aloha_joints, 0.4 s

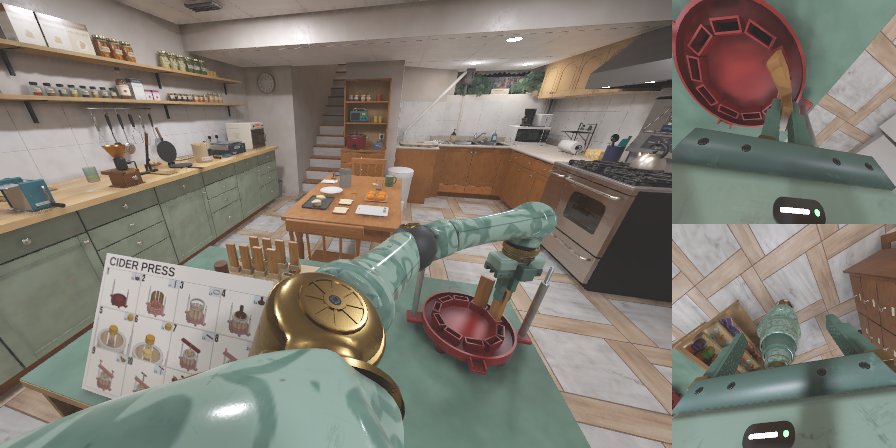R joints 151 93 -120 131 -129 142 -159, 298 -396 270, 0 1 -100, -57 -82 -1, 110. L joints 76 56 -57 55 112 -118 125, 531 541 133, 0 0 -100, 100 0 0, 11. Torso joints 343. Base. Head 86 25. Camera 71 92 562, 6 90 -43, 100 -7 0
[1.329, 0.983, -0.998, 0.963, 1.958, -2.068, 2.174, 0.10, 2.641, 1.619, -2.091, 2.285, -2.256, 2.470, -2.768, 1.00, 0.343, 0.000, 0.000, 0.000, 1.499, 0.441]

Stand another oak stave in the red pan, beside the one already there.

[1.326, 0.987, -0.999, 0.971, 1.959, -2.066, 2.178, 0.24, 2.640, 1.620, -2.092, 2.285, -2.257, 2.470, -2.769, 1.00, 0.343, 0.000, 0.000, 0.000, 1.498, 0.441]
